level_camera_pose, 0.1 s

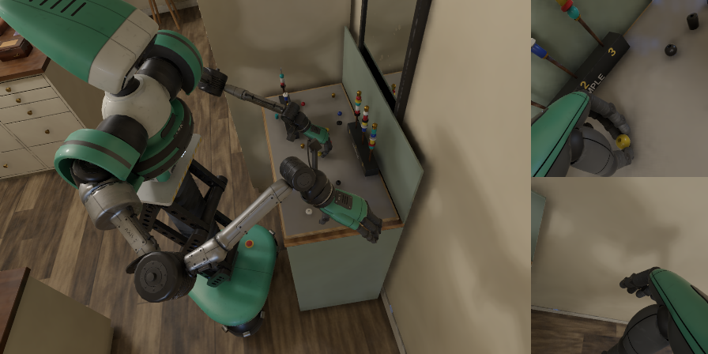R 91 707 391, 0 100 0, 97 0 -23, 96, tips 15 -12 123, 21 106 124, 4 106 125, -13 107 122, -28 104 102. L 68 1038 906, 0 100 -1, -97 0 23, 16, tips 15 -31 125, 24 -61 126, 7 -62 126, -10 -40 66, -22 -39 59. Base. Camera 1865, -11 78 61, 99 14 0
R523677348500600500597500477096t500500500i500500500m500500500r500500500l500500500 L517760477500600499403500523016t500500500i500500500m500500500r500500500l500500500 B500500500

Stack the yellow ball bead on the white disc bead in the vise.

L517760476500600499403500523000t500497500i500506500m500504500
